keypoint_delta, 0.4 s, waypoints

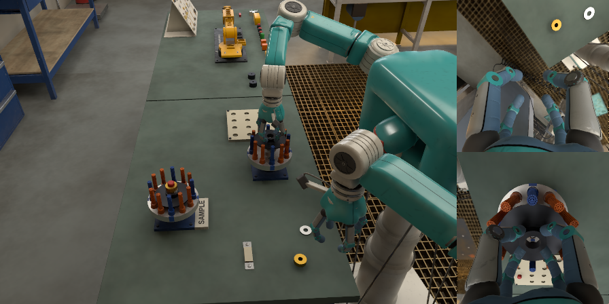R 121 747 1027, 1 100 0, -74 0 68, 33, tips 0 -23 122, 23 0 122, 0 24 122, -24 0 122. L 207 632 519, -1 100 0, -19 0 98, 45, tips 0 29 123, 29 0 123, 0 -29 123, -29 0 123. Base. Camera 890, -1 62 78, 100 2 0

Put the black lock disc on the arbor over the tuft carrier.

R500508500489501509511501489t500525486i466501477m500465477r534501478 L500500500499500504501500496t500501500i500500501m500500501r500500501
